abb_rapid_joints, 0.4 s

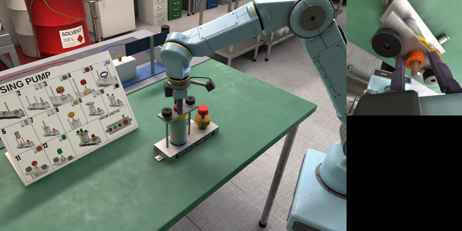R joints -9 31 13 86 -30 77 -36, 574 159 174, -3 -3 -100, 62 -78 1, 39. Torso joints 515. Base. Camera 241 816 693, 38 -71 -59, -88 -48 0
MoveAbsJ [-9.1,30.8,12.9,86.4,-30.3,77.5,-36.3], vmax, fine, tool0;
g_MoveTo 38.6;
Set_torso [514.9];
Set_base [0.0,0.0,0.0];

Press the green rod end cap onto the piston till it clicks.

MoveAbsJ [-9.2,29.7,13.0,85.0,-30.9,80.3,-37.6], vmax, fine, tool0;
Set_base [0.0,-0.1,0.0];
